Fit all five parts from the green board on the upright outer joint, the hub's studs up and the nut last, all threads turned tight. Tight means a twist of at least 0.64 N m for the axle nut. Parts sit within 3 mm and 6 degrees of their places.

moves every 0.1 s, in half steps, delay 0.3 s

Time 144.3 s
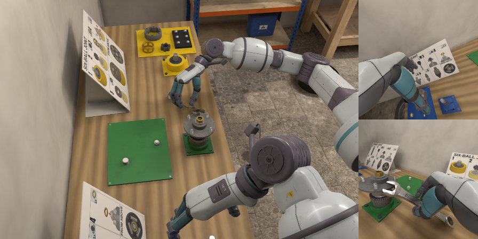C549 R509749489493586449411472465031t521533653i530584655m506584654e645732524 L516675329500600500596500529119t521514652i530370654m506370654e595652238

Ri500501500m500495500
Rt501509498i500495499m500498499
Rt502520495i500489497m500496498
Rt503527492i500484495m500494497
Rt502525492m500493497
Rt502525492i499483495m500491497
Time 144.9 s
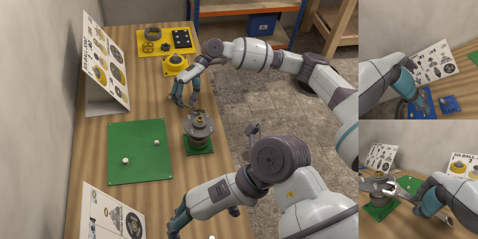C549 R509749489493586449411472465024t521534653i530579655m506577655e645732524 L516675329500600500596500529119t521514652i530370654m506370654e595652238

Ri499483494
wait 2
R498496500502500500500
R498490500504500499500
R500484500506500499500
R500478500508500501500
R500472500512498500500
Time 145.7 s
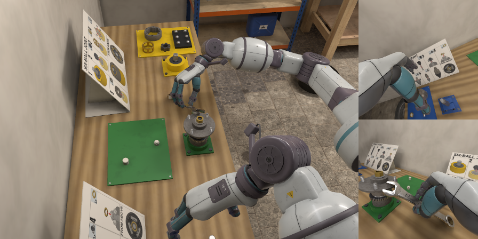C549 R509749489493586450410472465020t521537653i530577654m506577655e645732525 L516675329500600500596500529119t521514652i530370654m506370654e595652238

R500468500514498499500e493472507
R498464498516498499500
R495464495516498499500
R493464493518498499500
R492466491522498500500
